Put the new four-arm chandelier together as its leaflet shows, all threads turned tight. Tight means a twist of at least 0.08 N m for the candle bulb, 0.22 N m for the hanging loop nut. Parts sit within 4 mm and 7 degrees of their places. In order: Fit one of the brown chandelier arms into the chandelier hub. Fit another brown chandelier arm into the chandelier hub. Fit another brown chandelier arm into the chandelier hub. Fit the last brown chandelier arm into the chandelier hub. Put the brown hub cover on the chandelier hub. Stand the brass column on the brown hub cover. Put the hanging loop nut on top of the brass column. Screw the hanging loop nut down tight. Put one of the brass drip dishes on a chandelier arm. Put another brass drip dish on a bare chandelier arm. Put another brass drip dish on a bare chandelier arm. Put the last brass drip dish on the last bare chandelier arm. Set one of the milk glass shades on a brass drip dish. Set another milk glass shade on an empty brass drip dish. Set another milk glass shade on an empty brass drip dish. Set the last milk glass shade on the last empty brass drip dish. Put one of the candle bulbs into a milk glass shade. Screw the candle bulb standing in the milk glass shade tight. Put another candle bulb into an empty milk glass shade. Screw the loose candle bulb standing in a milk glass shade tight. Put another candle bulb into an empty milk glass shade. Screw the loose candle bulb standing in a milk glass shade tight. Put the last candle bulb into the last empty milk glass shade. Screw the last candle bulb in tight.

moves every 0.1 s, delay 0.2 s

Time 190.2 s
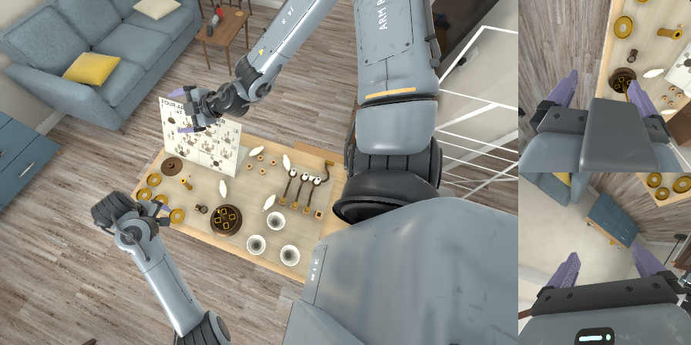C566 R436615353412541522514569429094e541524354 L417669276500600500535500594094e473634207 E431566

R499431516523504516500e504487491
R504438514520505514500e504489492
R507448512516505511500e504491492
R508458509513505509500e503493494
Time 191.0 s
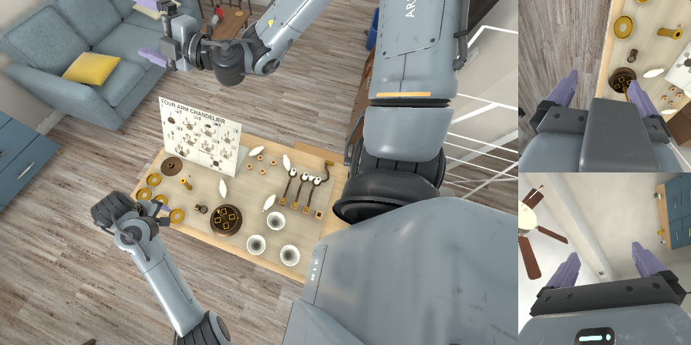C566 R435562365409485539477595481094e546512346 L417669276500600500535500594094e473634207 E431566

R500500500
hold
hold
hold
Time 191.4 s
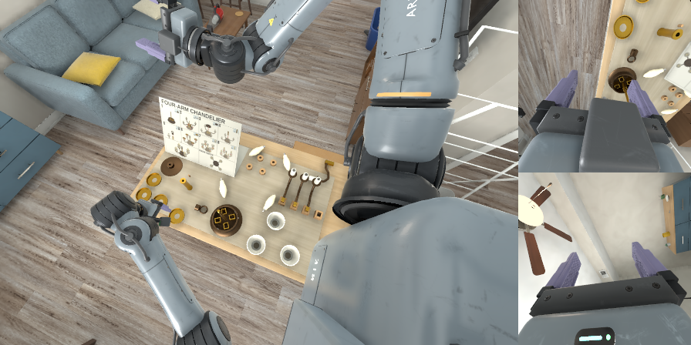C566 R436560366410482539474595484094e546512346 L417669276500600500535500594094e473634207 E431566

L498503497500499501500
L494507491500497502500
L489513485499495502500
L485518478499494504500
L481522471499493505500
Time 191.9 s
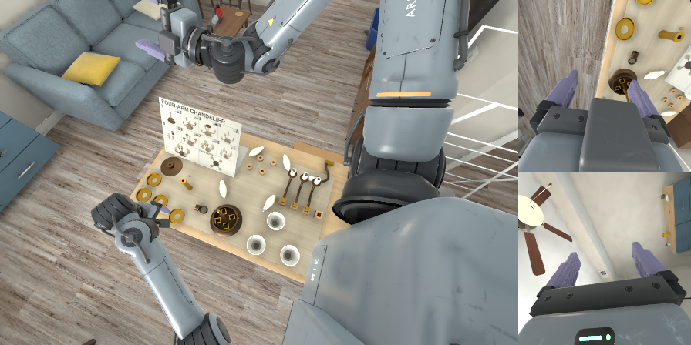C566 R436560366410482539474595484094e546512346 L416670274499600500533501594094e473635206 E431566

L480527464499491506500
L477529458499489508500
L476531451499489509500
L476532444499488509500
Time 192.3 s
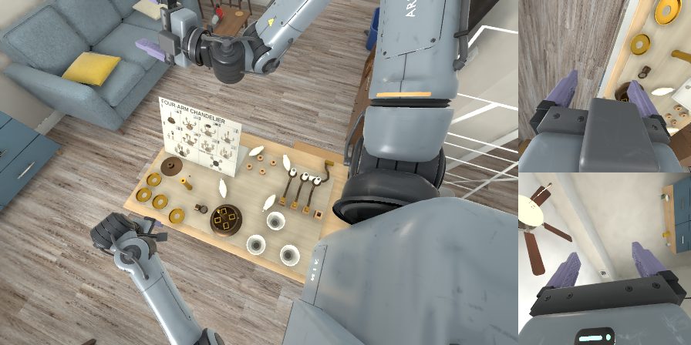C566 R436560366410482539474595484094e546512346 L408680262492600498522504598094e472639196 E431566

L477531439499488510500e507513452
L479529435500489511500e508511447
L482528430501489511500e509507443
L486524429501490510500e510502442
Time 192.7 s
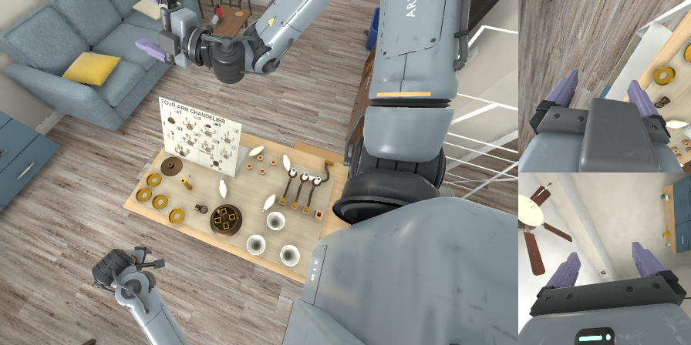C566 R436560366410482539474595484094e546512346 L398693238479597493503508600094e474645178 E431566

L490520429502492510500e511498440
L494515430502494509500e512493439
L500511432503495508500e512487440
R500500500 L504506437504496506500e511482442
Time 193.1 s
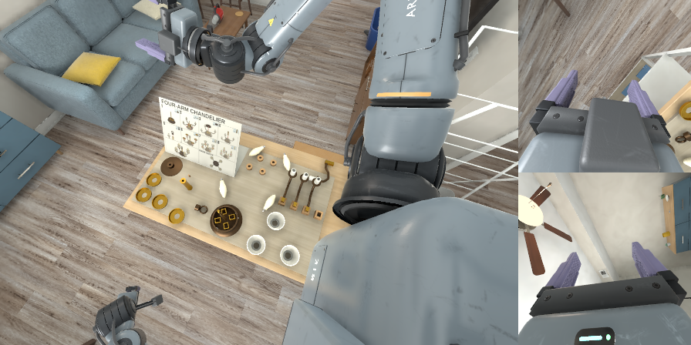C566 R436560366410482539474595484094e546512346 L392704207464593490487505599094e479646152 E431566

L509503442504498504500e510477445
L513500446504499502500e509472448
L517498451504500499500e507469452
L521496456504500497500e504466457
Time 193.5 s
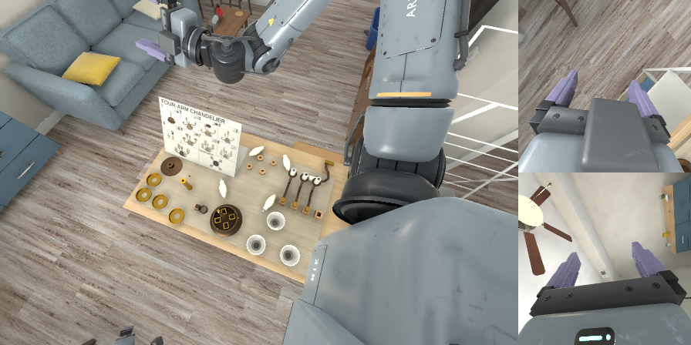C566 R436560366410482539474595484094e546512346 L394707178456589493481499598094e484638126 E431566

L524494461503500495500e502464461
L526493465503501493500e500463467
L527492469502501491500e498464472
L529492472501500491500e496465477
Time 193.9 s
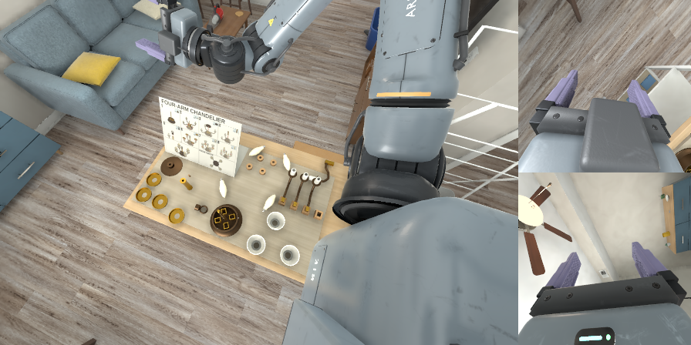C566 R436560366410482539474595484094e546512346 L403705159459591498481494598094e486623106 E431566

L528492476500499491500e495467481
L527492479500499490500e494470486
L524491482500499490500e494473489
L521492484499499491500e494478492
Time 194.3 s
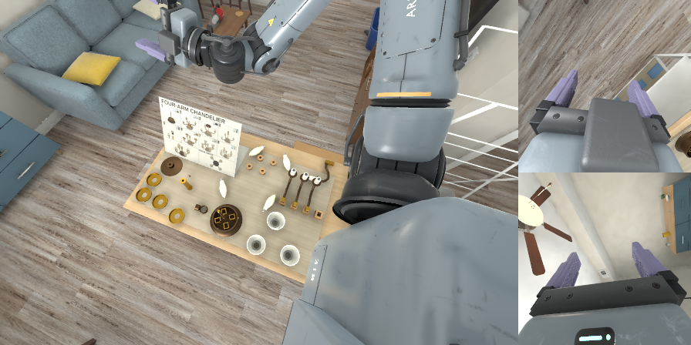C566 R436560366410482539474595484094e546512346 L416702146471596500480494598094e485607095 E431566

L518493487498499493500e494481494
L514495490498500495500
L511496493499500496500
L507497496500500497500
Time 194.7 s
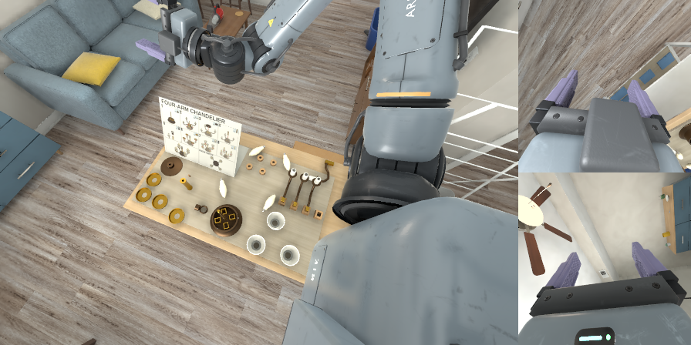C566 R436560366410482539474595484094e546513346 L425698139483599498478498598094e483597091 E431566

L502499498
hold
hold
hold
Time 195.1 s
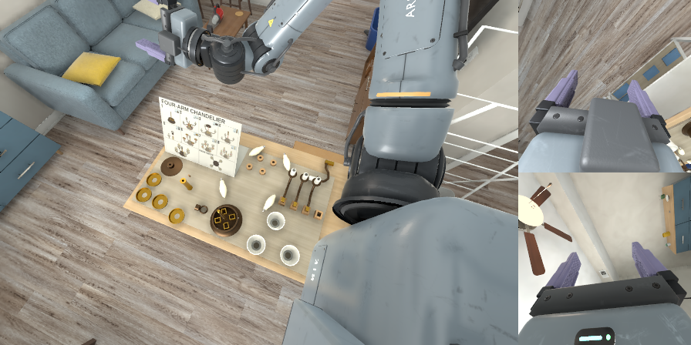C566 R436560366410482539474595484094e546513347 L429697137488599498478500598094e482593090 E431566

B500500499
B500500495
B500500489
B500500481
B500500474
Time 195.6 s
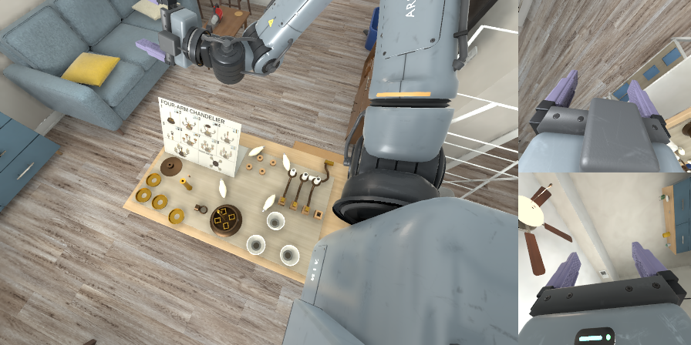C566 R436560366410482540474595484094e546513346 L428697137488599498479500598094e482593090 E431566

B500500468
B500500462
B500500456
B500500451
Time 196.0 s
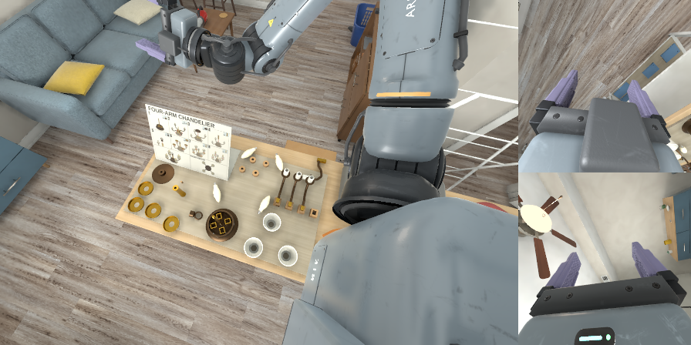C567 R431562369410482540474595484094e541515349 L421699141488599498479500598094e474596093 E431566

B500500445
B500500440
B500500435
B500500431
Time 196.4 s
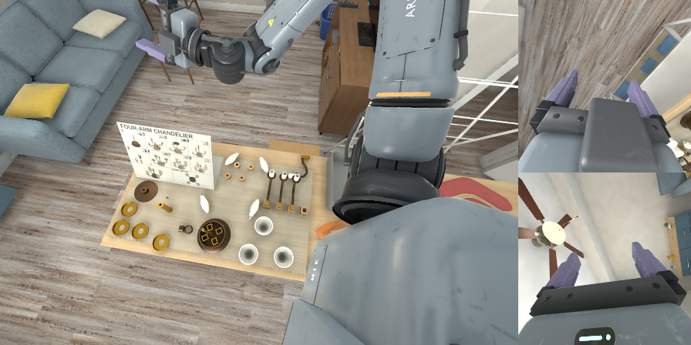C566 R437562372411482542474595485094e547515350 L424699144488599498481500598094e476596095 E431566

B500500428
B500500425
B500500422
B500500419
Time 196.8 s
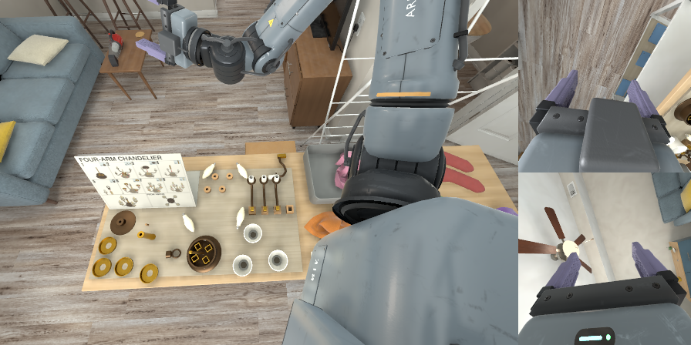C566 R437557364411482542474595485094e547509341 L422694136488599498482500598094e474590087 E431566

B500500418
B500500418
B500500418
B500500418
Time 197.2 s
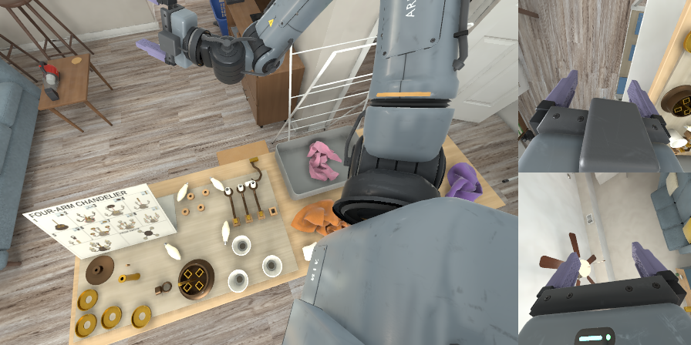C567 R439560369411482543474595485094e549512345 L423697141488599498482500598094e475593092 E431566

B500500418
B500500419
B500500422
B500500424
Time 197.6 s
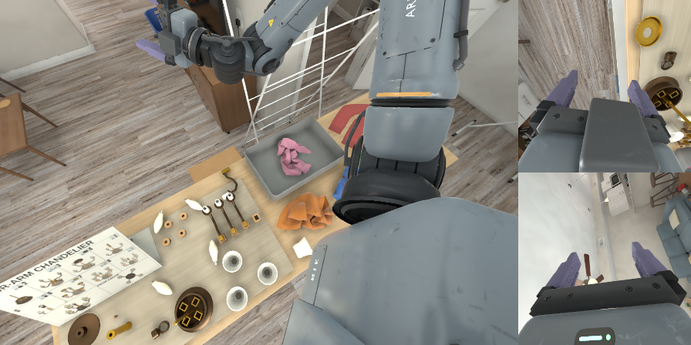C566 R440558366411482541474595484094e550510345 L429695137488599498480500598094e481591090 E431566

B500500427
B500500431
B500500435
B500500439
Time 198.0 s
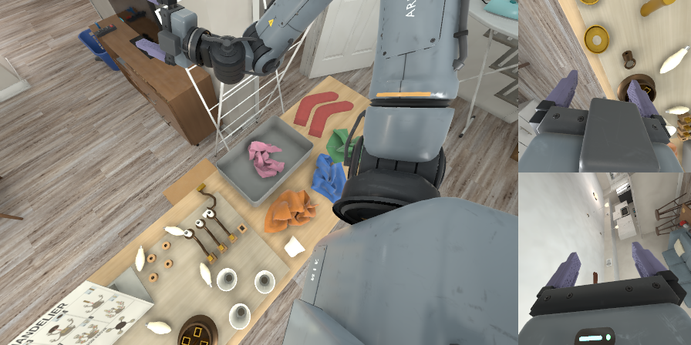C566 R440559368411482542474595485094e550511345 L425696140488599498482500598094e477592091 E431566

B500500443
B500500449
B500500455
B500500461
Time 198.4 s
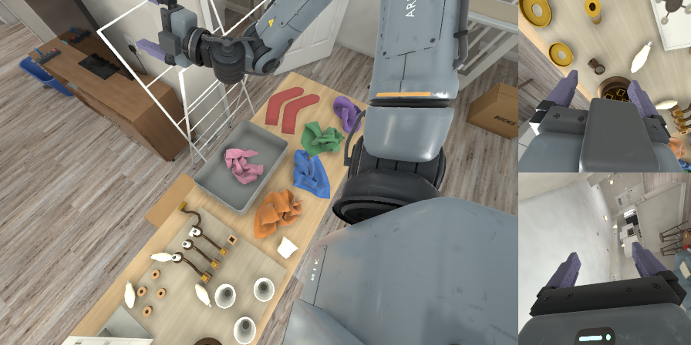C566 R438560368411482542474595485094e548513346 L425698140488599498481500598094e477594091 E431566

B500500466
B500500473
B500500480
B500500486
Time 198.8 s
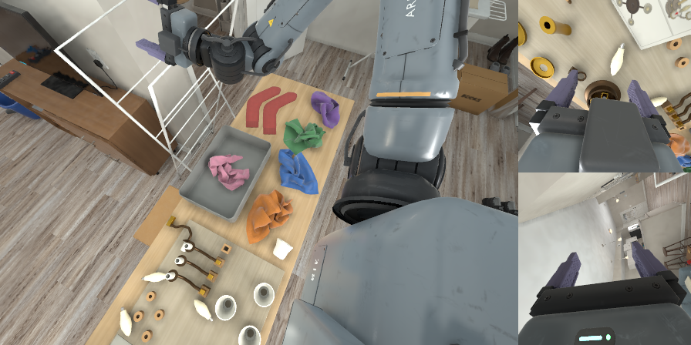C566 R434557367411482541474595484094e544510346 L423695139488599498480500598094e475591091 E431566

B500500493
hold
hold
E502500
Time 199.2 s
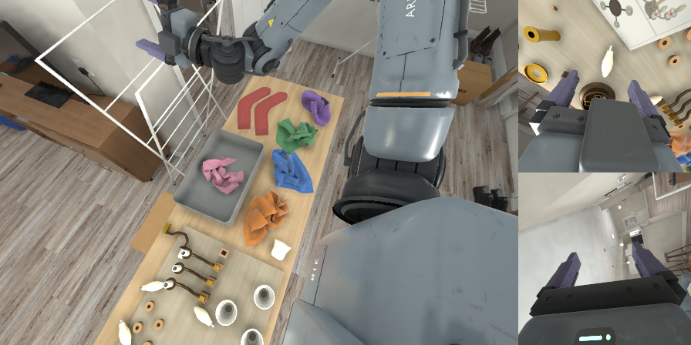C565 R434559366410482539474595484094e545512347 L427696137488599498478500598094e481592090 E431566

E511500
E529500
E551499
E576499
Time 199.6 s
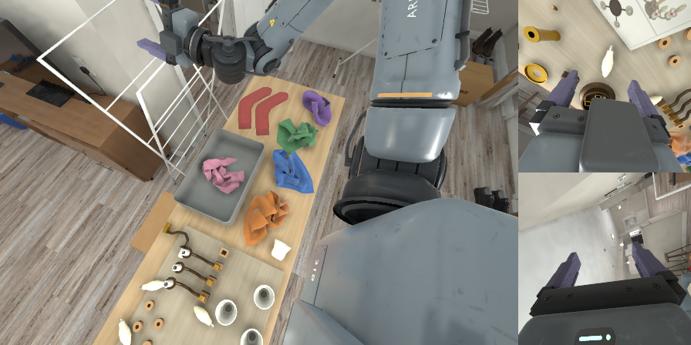C565 R435559366410482540474595484094e545512346 L427696138488599498479500598094e480592090 E432566

E599498
E620498
E638497
E654497
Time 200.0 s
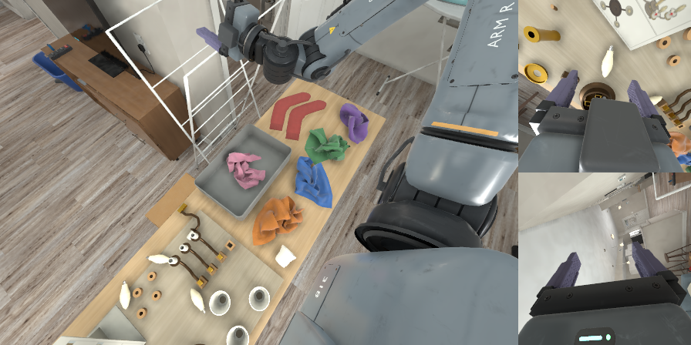C565 R469558381423482562471595491094e571511334 L403695163487599501505500600094e443592103 E448566

E667497
E675497
E679497
E679497
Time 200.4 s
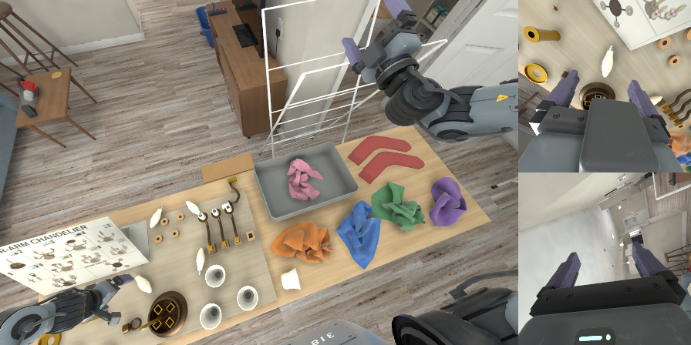C565 R556559370472482594471595509094e613512274 L378696227490599508560500580094e377592156 E486565

E675497
E668498
E656498
E641498
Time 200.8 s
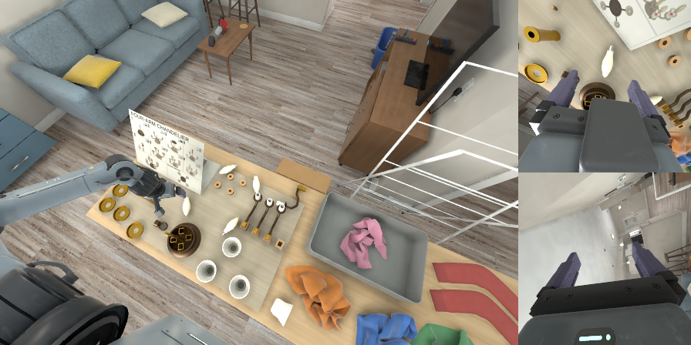C564 R638558292546482587486595527094e610511183 L410695315499599512599500514094e359591266 E531564

E623498
E602498
E579499
E554499
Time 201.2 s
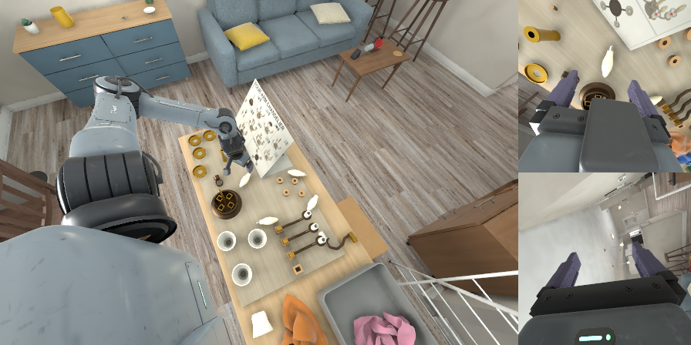C564 R644563192591482538506595530094e554515126 L483700355507599511586500448094e412596348 E568564

hold
hold
hold
hold
